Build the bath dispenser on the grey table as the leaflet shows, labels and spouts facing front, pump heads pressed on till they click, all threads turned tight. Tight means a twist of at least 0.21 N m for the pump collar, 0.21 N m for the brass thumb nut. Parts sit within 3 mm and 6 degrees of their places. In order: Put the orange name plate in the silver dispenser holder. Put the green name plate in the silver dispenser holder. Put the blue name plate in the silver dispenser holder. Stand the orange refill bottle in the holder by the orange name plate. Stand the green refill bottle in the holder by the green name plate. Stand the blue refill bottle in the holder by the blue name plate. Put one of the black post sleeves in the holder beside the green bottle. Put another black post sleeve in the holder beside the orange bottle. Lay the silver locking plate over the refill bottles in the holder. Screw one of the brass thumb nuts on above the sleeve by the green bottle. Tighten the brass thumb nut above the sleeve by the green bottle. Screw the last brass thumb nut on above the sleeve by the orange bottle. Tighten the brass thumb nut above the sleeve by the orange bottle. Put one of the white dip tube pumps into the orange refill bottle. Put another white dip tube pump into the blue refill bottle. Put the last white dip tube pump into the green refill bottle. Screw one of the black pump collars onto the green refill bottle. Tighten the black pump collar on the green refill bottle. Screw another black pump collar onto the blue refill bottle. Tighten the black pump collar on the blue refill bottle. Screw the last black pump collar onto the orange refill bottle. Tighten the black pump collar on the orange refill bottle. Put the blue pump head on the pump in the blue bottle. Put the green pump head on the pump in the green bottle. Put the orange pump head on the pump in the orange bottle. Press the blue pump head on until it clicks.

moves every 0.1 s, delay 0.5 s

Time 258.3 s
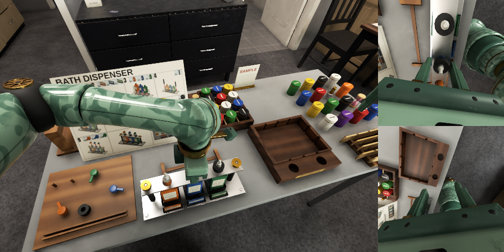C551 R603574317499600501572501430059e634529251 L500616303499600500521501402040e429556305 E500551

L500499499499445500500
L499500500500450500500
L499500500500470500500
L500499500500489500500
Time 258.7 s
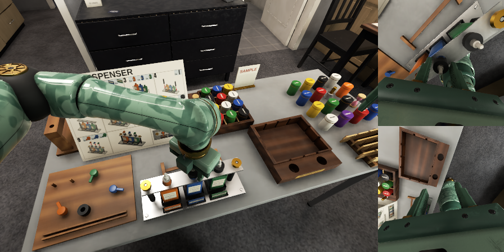C551 R603574317499600501572501430059e634529251 L500616303499600501585502448040e429550306 E500551

hold
hold
hold
L500500499500500500480
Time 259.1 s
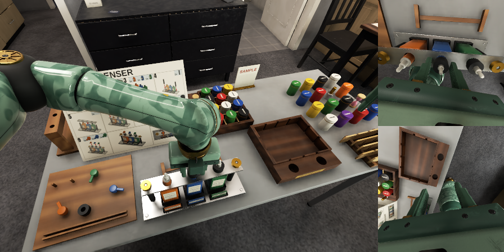C551 R603574317499600501572501430059e634529251 L500616303499600501598501519040e430545307 E500551

hold
hold
hold
hold
L499500500500514500500
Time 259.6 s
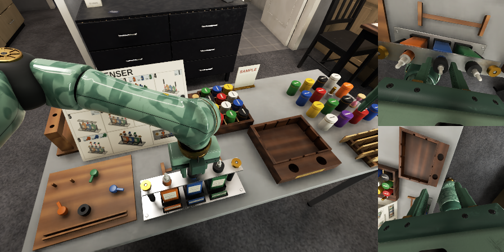C551 R603574317499600501572501430059e634529251 L500616303499600501597501523040e431544307 E500551

L499500500500536500500
L500500500500551500500e496515499
L500500500500555500500
L500500500500555500500
L500500500500555500500
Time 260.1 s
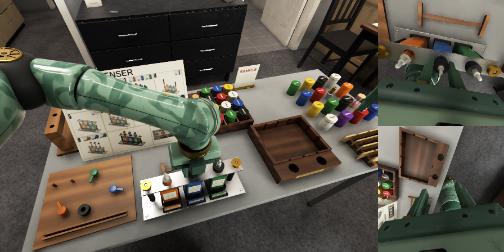C551 R603574317499600501572501430059e634529251 L500616303499600501598501521031e431544307 E500551

L500500500501555499500e498516497
L500500500501556499500
L500500500501556500500
L500500500500555500500e499514496
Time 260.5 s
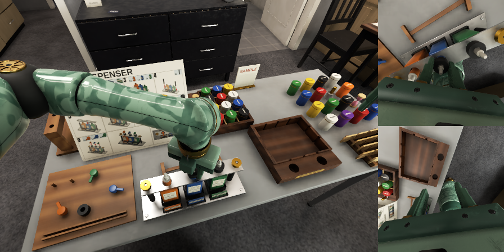C551 R603574317499600501572501430059e634529251 L500615303499600500588501452031e429548306 E500551

L500499500500555500500
L499500500501555499500
L500500500501555499500e499515496
L500499500501555500500
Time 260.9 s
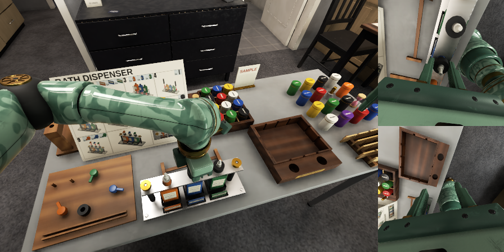C551 R603574317499600501572501430059e634529251 L500616303499600500525500403031e429554305 E500551

L500499500501555500500
L500499500501556499500e500516494
L500499500500556499500
L500499500500555499500
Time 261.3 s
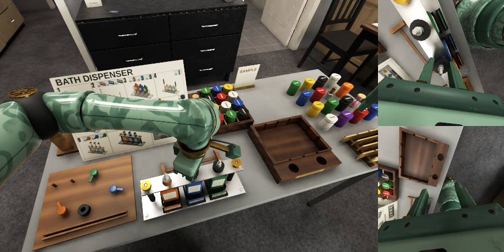C551 R603574317499600501572501430059e634529251 L499616303499600500448500414031e428560304 E500551

L500499500501555499500e502514494
L500499500501555499500
L500499500501555500500e503515493
L500499500501555500500
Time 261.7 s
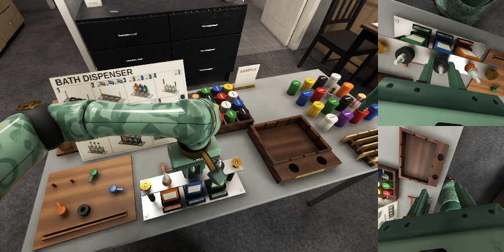C551 R603574317499600501572501430059e634529251 L500616303499600500402499479031e428566302 E500551

L500499500500555499500
L500499500500556499500e504515492
L500499500501556500500
L500499500501555500500e505515491
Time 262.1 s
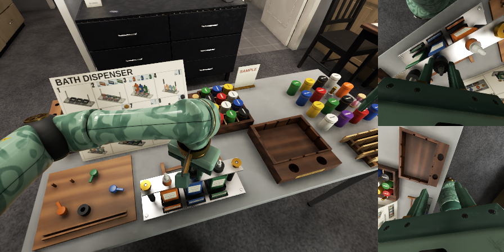C551 R603574317499600501572501430059e634529251 L500616303499600500417499555031e429572299 E500551

L500499500500541500500
L500499500500519500500
L500499500501505500500
hold
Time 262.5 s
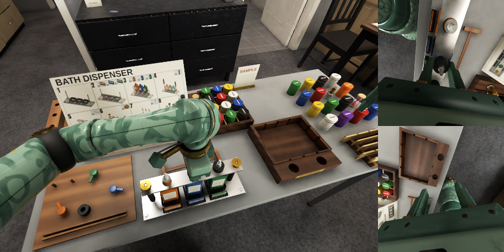C551 R603574317499600501572501430059e634529251 L500616303499600500483500598031e430578296 E500551

L499499500500500500510
L499499500500500500509
hold
hold
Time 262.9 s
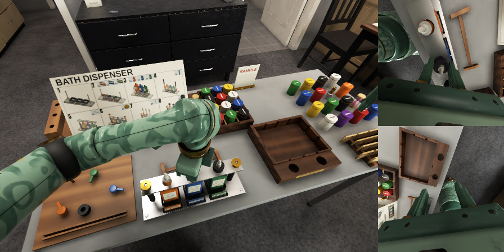C551 R603574317499600501572501430059e634529251 L500617303499600500529500596031e432582293 E500551

hold
L500499499500486500500
L500499499500464500500
L500500500500449500500e496488508
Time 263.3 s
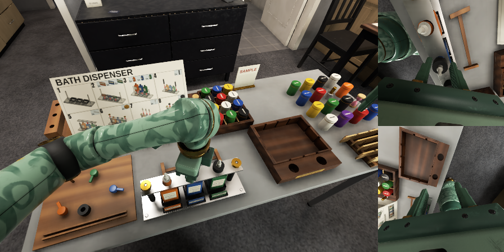C551 R603574317499600501572501430059e634529251 L499616303499600500530500595040e432582293 E500551

L500500500500445500500
L500500500500445500500
L500499499500445500500e497486506
L500499499499445500500
L500499499499445500500
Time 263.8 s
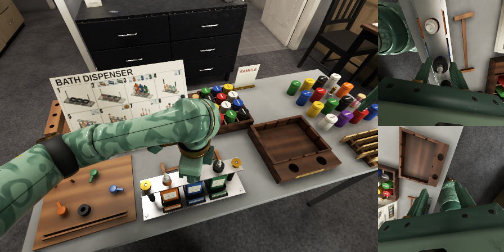C551 R603574317499600501572501430059e634529251 L500616303499600500507500600040e431580295 E500551

L500500500500445500500e498487506
L500500500500445500500
L499499499500445500500
L499499499499445500500e499487505
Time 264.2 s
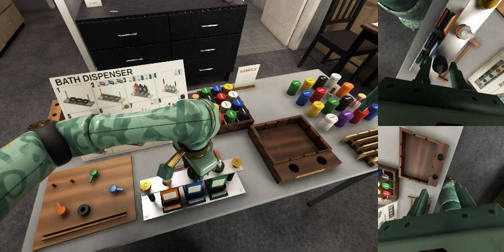C551 R603574317499600501572501430059e634529251 L500616303499600501433499574040e429574298 E500551

L500500499499445500500
L500500500499445501500
L500499500500445501500e501487504
L500499499500445500500
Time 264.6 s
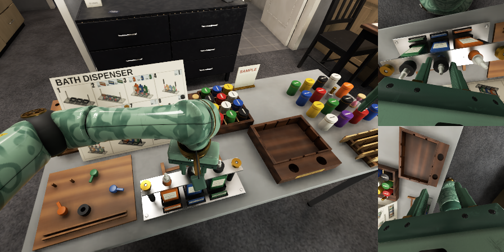C551 R603574317499600501572501430059e634529251 L500616303499600501400499503040e428568300 E500551

L500500499500445500500
L500500500500445500500
L500499500499445500500
L500499499499445500500e500489503
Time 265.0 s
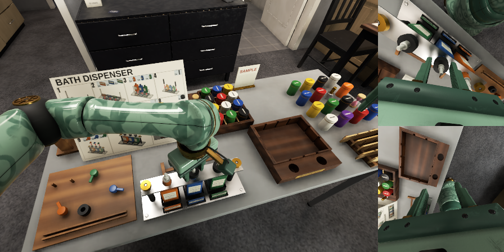C551 R603574317499600501572501430059e634529251 L500616303499600500429499430040e428562303 E500551

L500499499500445500500
L500500499500445500500
L500499500500444500500
L500499500500444500500e502488502
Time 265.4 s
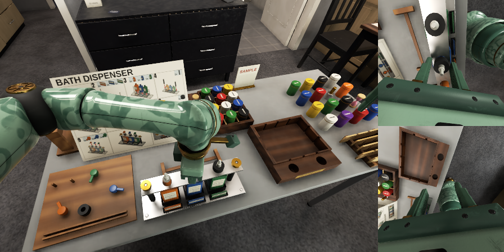C551 R603574317499600501572501430059e634529251 L500617303499600501501501400040e429557304 E500551

L499499499499445500500
L499500499499445500500
L500500499500459500500
L500500499500480500500
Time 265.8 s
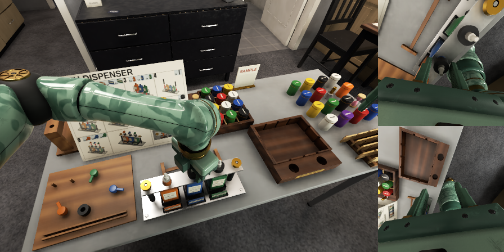C551 R603574317499600501572501430059e634529251 L500616303499600501573501431040e429551306 E500551

L500499500
hold
L500499500500501500481
hold
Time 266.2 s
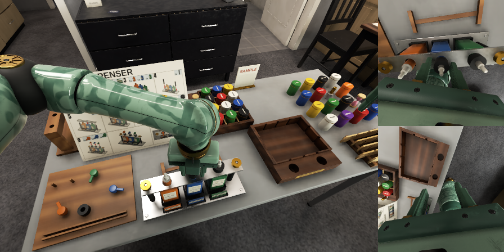C551 R603574317499600501572501430059e634529251 L500616303499600500600501505040e430545306 E500551

L500500499
hold
hold
L500500499500514500500
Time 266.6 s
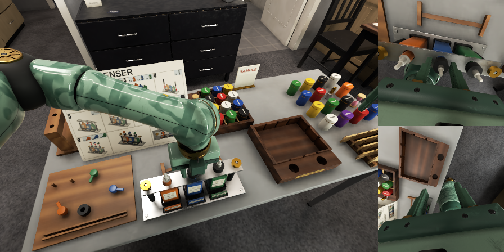C551 R603574317499600501572501430059e634529251 L500616303499600500597501523040e430544307 E500551

L500500500500536500500e497512499
L500500500500550500500
L500500500500554500500
L500500499500555499500
L500500499500555499500e497516497
